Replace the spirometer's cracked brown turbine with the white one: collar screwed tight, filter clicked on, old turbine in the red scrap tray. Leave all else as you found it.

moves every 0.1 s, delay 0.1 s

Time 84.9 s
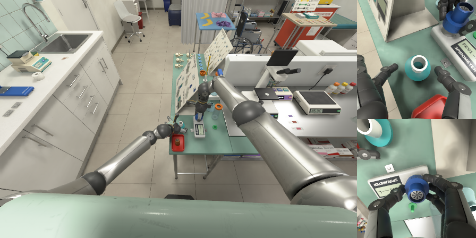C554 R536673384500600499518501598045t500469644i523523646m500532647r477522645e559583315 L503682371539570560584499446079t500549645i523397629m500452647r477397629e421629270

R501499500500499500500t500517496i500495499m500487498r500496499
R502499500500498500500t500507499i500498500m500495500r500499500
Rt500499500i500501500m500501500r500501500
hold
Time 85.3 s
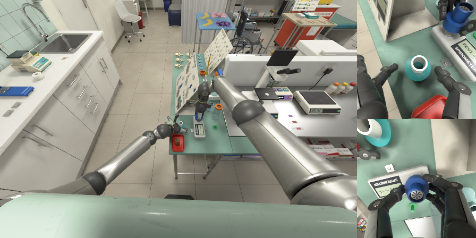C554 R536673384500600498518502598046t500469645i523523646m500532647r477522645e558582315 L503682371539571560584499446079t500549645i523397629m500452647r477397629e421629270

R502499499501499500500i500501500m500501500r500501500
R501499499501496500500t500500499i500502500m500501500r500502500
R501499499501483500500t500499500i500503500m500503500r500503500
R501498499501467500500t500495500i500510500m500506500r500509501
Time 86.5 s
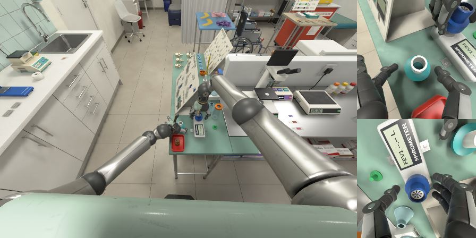C554 R536673384502600500402502518071t500454645i523543647m500544647r477542646e558581316 L503682371539571560584499446079t500549645i523397629m500452647r477397629e421629269

R501499497501445500500
R501499496500446500500
R501498497500445500500
R501498497501446500500
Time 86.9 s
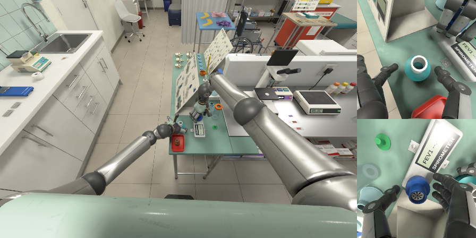C554 R536673383501600501420501440071t500455645i523543647m500543647r477543646e559580316 L503682371539571559584499446079t500549645i523397629m500452647r477397629e421629269

R501498497501445500500
R501499497500445500500
R501498498500446500500
R501498497501446500500
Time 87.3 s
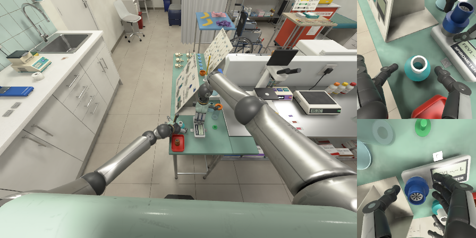C554 R537673383500600501490501401071t500455645i523543647m500543647r477543646e559579316 L503682371539571560584499446079t500549645i523397629m500452647r477397629e421629269

R501499497501446500500
R501499497501446500500
R500498498501445500500
R502499497500447500500
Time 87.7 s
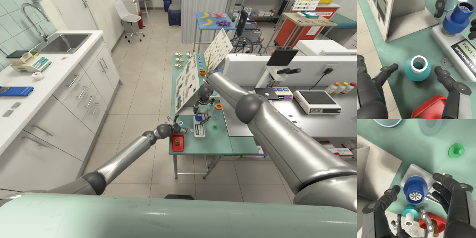C554 R537674383499600501566501425071t500455645i523543647m500543647r477543646e560578317 L503682371539571560584499446079t500549645i523397629m500452647r477397629e421629269

R501498497500452500500
R500498497501460500500
R500499497500476500500
hold
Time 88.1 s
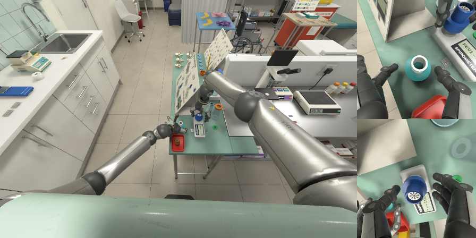C554 R537674383499600500598501480071t500455645i523543647m500543647r477543646e558576317 L503682371539571560584499446079t500549645i523397629m500452647r477397629e421629269

hold
R501498496
hold
hold
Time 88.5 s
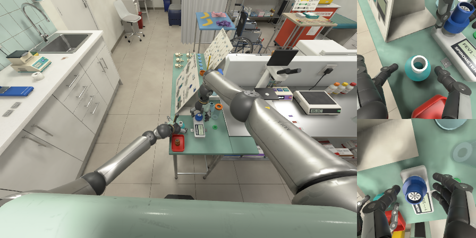C554 R537673384499600499598501483071t500455645i523543647m500543647r477543646e555575317 L503682371539571559584499446079t500549645i523397629m500452647r477397629e421629269

hold
hold
R500498495
hold
R501498495
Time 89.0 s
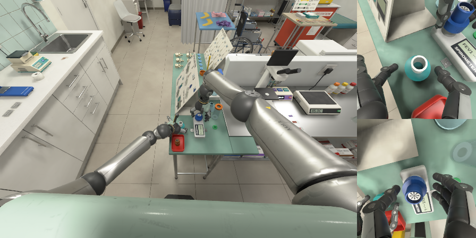C554 R537674383499600499598501482071t500455645i523543647m500543647r477543646e556575317 L503682371539571559584499446079t500549645i523397629m500452647r477397629e421629269

hold
hold
hold
Rt500504500i500497500m500497500r500496500
Rt500507500i500493500m500493500r500493500
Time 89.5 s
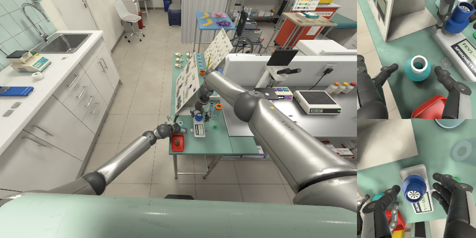C554 R537673383499600499598501482071t500455645i523543647m500543647r477543646e558575317 L503682371539571559584499446079t500549645i523397629m500452647r477397629e421629269

Rt500510500i500490500m500490500r500490500
Rt500512500i500488500m500489500r500489500
Rt500512500i500488500m500488500r500488500
Rt500499500i500489500m500489500r500489500
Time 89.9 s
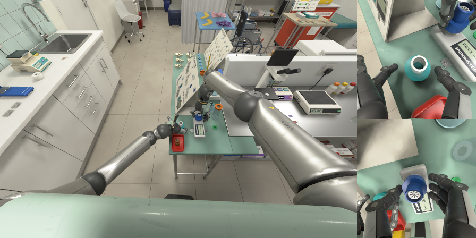C554 R537673383499600499598501482054t500462645i523534647m500534647r477533646e558575317 L503682371539571559584499446079t500549645i523397629m500452647r477397629e421629269

Rt500504499i500500499m500500499r500500499
Rt500512497i500499499m500497498r500500499
Rt500522494i500496498m500495498r500497498
Rt500522494m500493498r500494498
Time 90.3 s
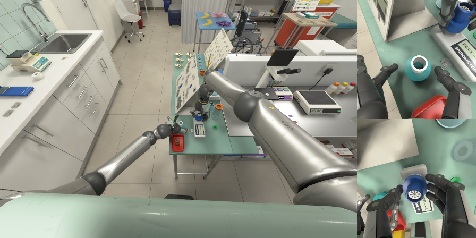C554 R537673383499600499598501483047t500465645i523527646m500530646r477527646e558575317 L503682371539571559584499446079t500549645i523397629m500452647r477397629e421629269

R503499497500509500500t500523494i500492499m500488498r500492499
R504498496500525500500i500493499m500485497r500494499
R504498496500539500500m500484497
R504499496500549500500
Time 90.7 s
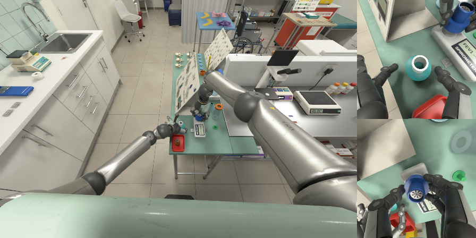C554 R536673383499600500594501467045t500468644i523523646m500531646r477521645e559576317 L503682371539570559584499446079t500549645i523397629m500452647r477397629e421629269

R504499496500555500500
R504499496499556500500
R504499495499556500500
R504499495500557500500
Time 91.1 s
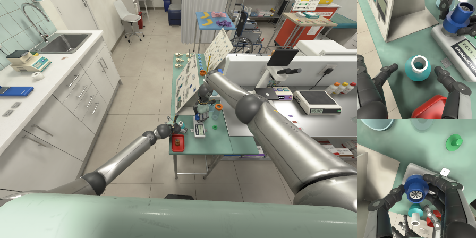C554 R536673383499600501536501407045t500468645i523522646m500531646r477521645e560578316 L503682370539571559584499446079t500549645i523397629m500452647r477397629e421629269

R504499495500556500500
R503499495499555500500
R503499495499556500500
R503499495499556500500
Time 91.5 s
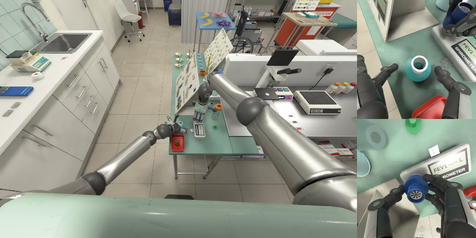C554 R536673383500600502455501411045t500468645i523522646m500531647r477521645e561580315 L503682370539571559584499446079t500549645i523397629m500452647r477397629e421629269

R503499495499556500500
R502500495499555500500
R502500494499556500500
R501500495499555500500
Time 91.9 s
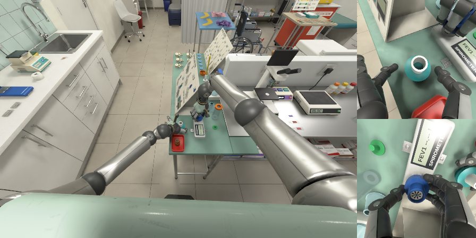C554 R536674383501600501404501473045t500469644i523523646m500531647r477521645e560581315 L503682370539571559584499446079t500549645i523397629m500452647r477397629e421629269

R501500495499556500500
R500500495499556500500i500492497m500483496r500495499
R500500495499555500500
R500500496499555500500
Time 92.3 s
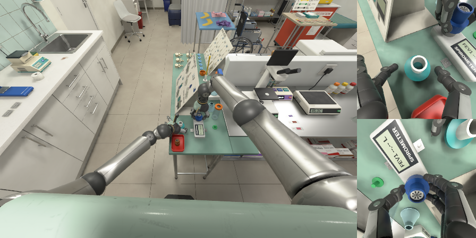C554 R536674383501600500415501552045t500469644i523523646m500532647r477522645e559582315 L503682370539571560584499446079t500549645i523397629m500452647r477397629e421629269

R500500496499556500500
R500500496499556500500
R500500497500551500500
R500500497500546500500
